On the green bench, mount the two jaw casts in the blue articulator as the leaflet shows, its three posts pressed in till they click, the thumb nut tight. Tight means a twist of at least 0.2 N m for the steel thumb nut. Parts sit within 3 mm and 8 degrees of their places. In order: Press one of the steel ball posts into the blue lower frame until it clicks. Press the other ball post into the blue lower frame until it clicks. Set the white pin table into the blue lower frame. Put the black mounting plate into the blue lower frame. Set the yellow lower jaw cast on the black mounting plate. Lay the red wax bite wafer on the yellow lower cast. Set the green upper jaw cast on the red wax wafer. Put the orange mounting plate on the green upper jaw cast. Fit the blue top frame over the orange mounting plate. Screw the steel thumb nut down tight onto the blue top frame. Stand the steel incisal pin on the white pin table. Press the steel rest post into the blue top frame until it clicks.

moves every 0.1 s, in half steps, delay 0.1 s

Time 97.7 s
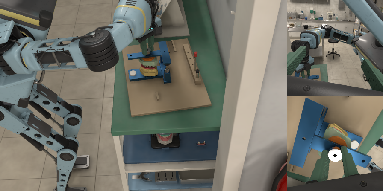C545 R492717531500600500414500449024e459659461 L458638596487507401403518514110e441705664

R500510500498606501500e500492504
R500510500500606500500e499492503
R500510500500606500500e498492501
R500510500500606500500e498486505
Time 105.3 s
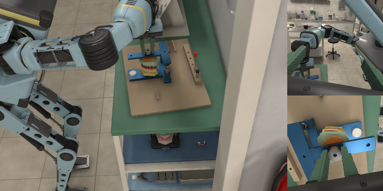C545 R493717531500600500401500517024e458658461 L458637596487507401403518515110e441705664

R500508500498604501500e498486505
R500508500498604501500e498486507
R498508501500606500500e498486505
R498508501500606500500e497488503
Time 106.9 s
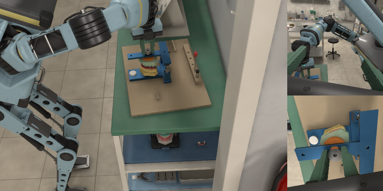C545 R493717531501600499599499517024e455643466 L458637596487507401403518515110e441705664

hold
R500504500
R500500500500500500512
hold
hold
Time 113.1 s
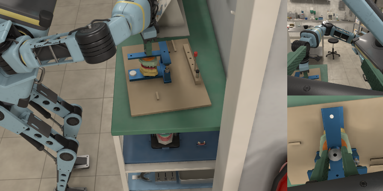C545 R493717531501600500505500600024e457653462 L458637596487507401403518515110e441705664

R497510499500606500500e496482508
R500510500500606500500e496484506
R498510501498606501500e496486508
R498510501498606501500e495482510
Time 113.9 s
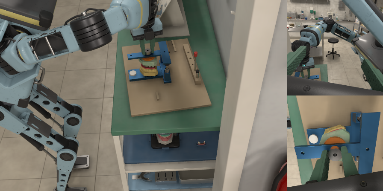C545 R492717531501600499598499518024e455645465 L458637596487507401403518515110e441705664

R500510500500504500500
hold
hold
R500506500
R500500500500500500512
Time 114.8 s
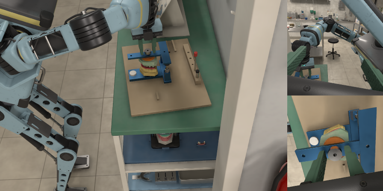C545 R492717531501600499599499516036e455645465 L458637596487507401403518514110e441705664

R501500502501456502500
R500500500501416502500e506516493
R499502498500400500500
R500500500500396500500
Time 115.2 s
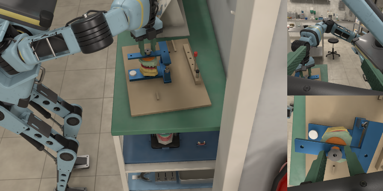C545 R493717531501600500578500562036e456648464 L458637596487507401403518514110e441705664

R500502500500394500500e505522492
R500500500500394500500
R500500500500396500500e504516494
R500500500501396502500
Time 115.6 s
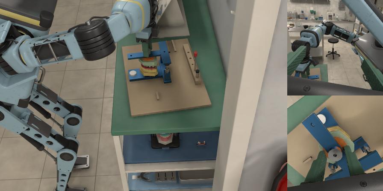C545 R492717531501600500511500599036e457652463 L458637596487507401403518515110e441705664

R500502500500396500500e505518496
R500502500500396500500
R500498500500396500500e503514497
R500500500501396502500
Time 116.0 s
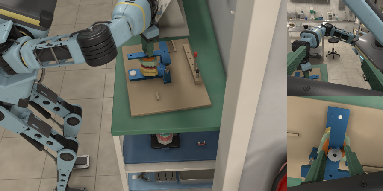C545 R493717531501600500438501579036e458656462 L458637596487507401403518515110e441705664

R498502501501394502500e504514499
R500502500500394500500
R500500500500394500500e502508499
R500500500500396500500
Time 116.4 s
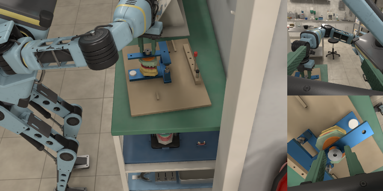C545 R492717531500600500401500511036e459659461 L458637596487507401403518514110e441705664

R500500500500396500500
R500502500500394500500e504514499
R500500500501394502500
R499500498501396502500e502508499
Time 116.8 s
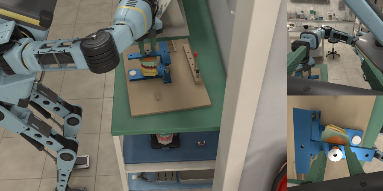C545 R492717531500600499422499437036e459662461 L458637596487507401403518515110e441705664

R500500500500396500500
R500500500502394499500
R500500500500396500500e502510499
R500500500500404500500
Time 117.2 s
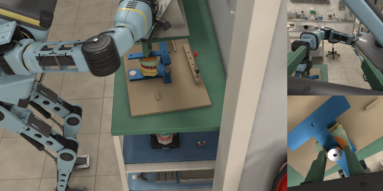C545 R492717531500600499497499400036e460664461 L458637596487507401403518515110e441705664

R500500500500438500500
R500502500
hold
R500500500500500500500
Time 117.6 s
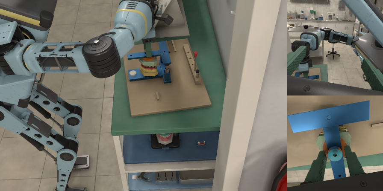C545 R492717531500600499516499401036e460665461 L458637596487507401403518514110e441705664

hold
hold
hold
R502500499500500500464
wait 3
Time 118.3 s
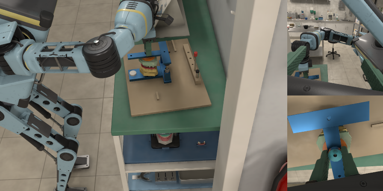C545 R493717531500600499516499401024e460665461 L458637596487507401403518514110e441705664

hold
R500504500
R500508500500508500500
R498510501500538500500e501498502
R498510501500572500500e497490499
R498510501500588500500e497490499
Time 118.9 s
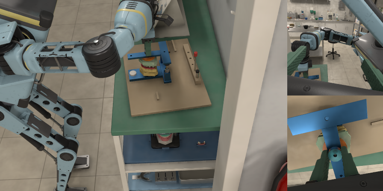C545 R492717531500600499497499400024e460664461 L458638596487507401403518515110e441705664

R498510501500592500500
R498510501500592500500
R499510503500594500500e501498502
R499508503501594502500e497490499
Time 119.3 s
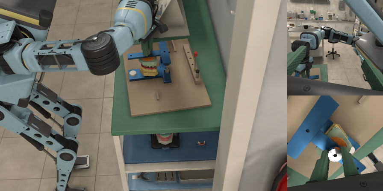C545 R492717531500600499428500430024e459662461 L458637596487507401403518515110e441705664

R499508503500588500500
R498508501500570500500
R500508500500550500500
R501508502500538500500
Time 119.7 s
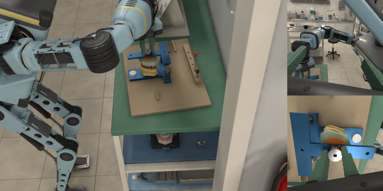C545 R492717531500600500403500474024e459661461 L458637596487507401403518515110e441705664

R501508502500538500500
R501508502500538500500e498494505
R501508502501538502500
R500508500501538502500
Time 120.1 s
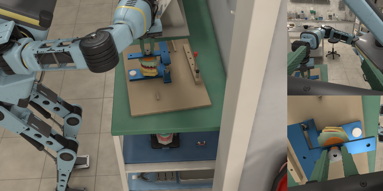C545 R492717531500600500400500499024e459660461 L458637596487507401403518515110e441705664

R500508500500536500500
R500508500500524500500
hold
R500508500
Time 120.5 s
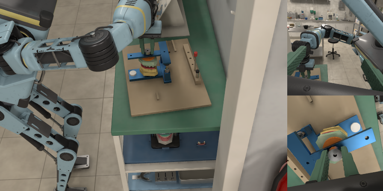C545 R492717532501600500401501515025e459659461 L458637596487507401403518514110e441705664

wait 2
R500504500501498502500
R499502498501492502500
R499500498
R499500498498498501500
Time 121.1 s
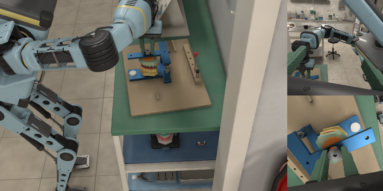C545 R492717531500600500401500511025e459660461 L458637596487507401403518514110e441705664

hold
hold
R500500500500500500511
hold
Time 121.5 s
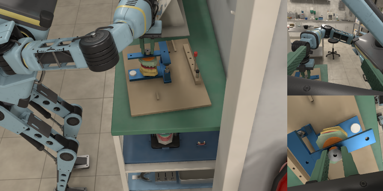C545 R492717531500600500401500510026e459660461 L458637597487507401403518514110e441705664

hold
hold
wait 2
R500500500500456500500e500500500
R500500500500412500500
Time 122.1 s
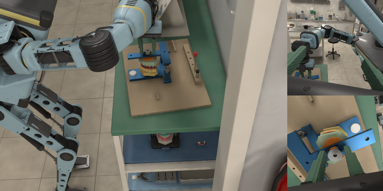C545 R492717531500600500400500507035e459660461 L458637596487507401403518515110e441705664

R500502500500394500500
R500502500501400502500e501508497
R499500498501438502500
R500498500500478500500
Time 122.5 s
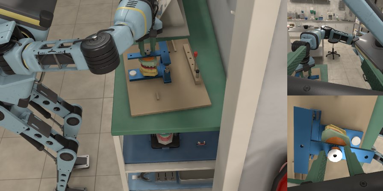C545 R492717531500600500422499437035e459661461 L458637596487507401403518514110e441705664

hold
hold
R500488500
R502476499499498498500
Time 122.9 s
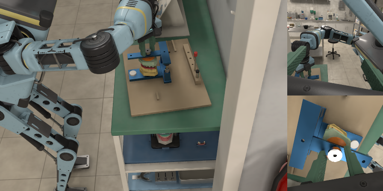C545 R492716531500600499423499436035e459661461 L458637596487507401403518515110e441705664

R515462499499492492500
R528454496497484486500
R538458494493476481500
R543470495492472478495
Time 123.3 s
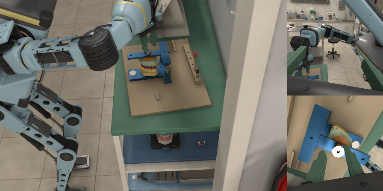C545 R496708531507600498429504430035e458657462 L458637596487507401403518515110e441705664

R545476494494472477500
R545480494494472477500
R545484494493472475500e495486498
R545486494493472475500
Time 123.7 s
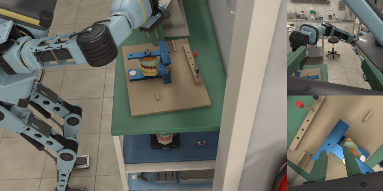C545 R506703529525597496447510416030e458654462 L458637596487507401403518515110e441705664

R545488494494472477500
R545490494492472478500
R545494494491472476500
R544496497493472475500
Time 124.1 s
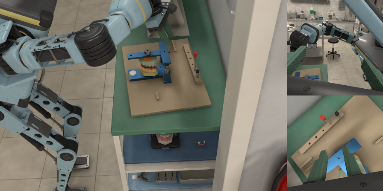C545 R516701528542591497468512406030e457654460 L458637596487507401403518515110e441705664

R544498497494472477500
R542500497494472477500
R542504497494472477500e496508482
R542506497494472477500e496508484
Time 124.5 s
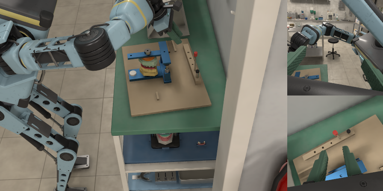C545 R525701528557582503490511401030e456656457 L458637596487507401403518514110e441705664

R544512497494472477500
R542520497494472477500
R542536497494472477500
R536548499494474477500
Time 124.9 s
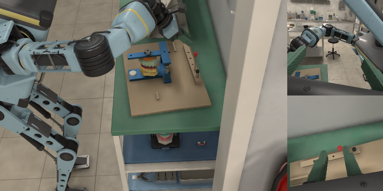C545 R535705527570570514515504401030e456661453 L458637596487507401403518514110e441705664

R525556499496482484500
R513552500499490492500
R504532500499496496500
hold
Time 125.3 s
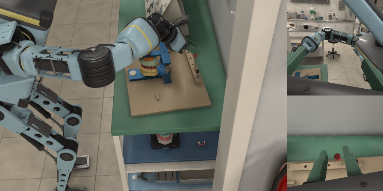C545 R539715527574565519524500403030e457668452 L458637596487507401403518514110e441705664

hold
R500500500
hold
R502506499
R501510497
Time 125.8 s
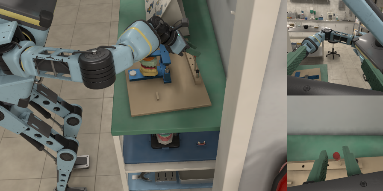C545 R539715527574564518524500403030e457669452 L458637596487507401403518514110e441705664

R499512498
R500512500
R500510500
hold
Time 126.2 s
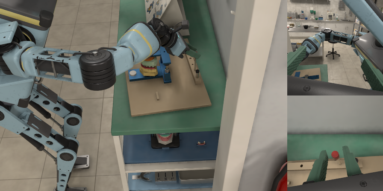C545 R539718527574564518524500403030e457670452 L458637596487507401403518515110e441705664

hold
R500500500500500500470
hold
hold
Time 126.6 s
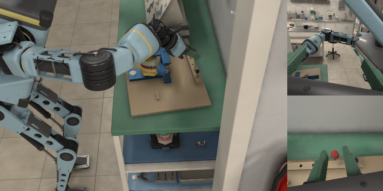C545 R539718527574564518524500403013e457670452 L458637596487507401403518515110e441705664

hold
hold
hold
R500474500
R500448500
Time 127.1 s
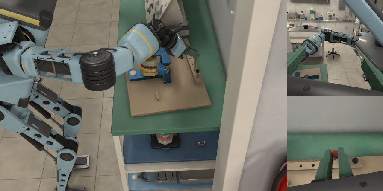C545 R539717527574564518524500403012e457669452 L458638596487507401403518515110e441705664

R494428500e490454495
R483424500502502499500
R465420502502506499500
R448428502500506500500
